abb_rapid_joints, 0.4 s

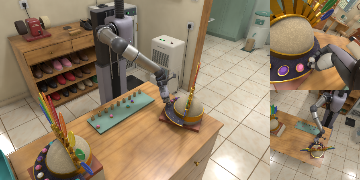R joints 98 21 47 87 51 57 -35, 600 -83 79, 25 23 -94, 67 -75 0, 9, tips 13 23 105, 13 53 105, 5 37 55, -9 35 49. Torso joints 770. Base. Camera 1130 -860 839, -60 55 -58, 68 73 -1
MoveAbsJ [98.0,21.2,47.1,87.3,50.7,57.4,-34.7], vmax, fine, tool0;
g_MoveTo 9.2;
Set_thumb [13.1,23.4,104.8];
Set_index [12.8,53.4,105.3];
Set_middle [5.5,37.1,55.4];
Set_ring [-8.6,35.2,49.1];
Set_torso [770.0];
Set_base [0.0,0.0,0.0];

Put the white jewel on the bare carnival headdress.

MoveAbsJ [96.8,20.9,46.6,86.4,49.8,56.8,-33.9], vmax, fine, tool0;
g_MoveTo 0.0;
Set_thumb [13.1,24.5,104.3];
Set_index [12.8,51.5,104.8];
Set_middle [5.5,37.3,55.6];
Set_ring [-8.6,35.2,49.3];
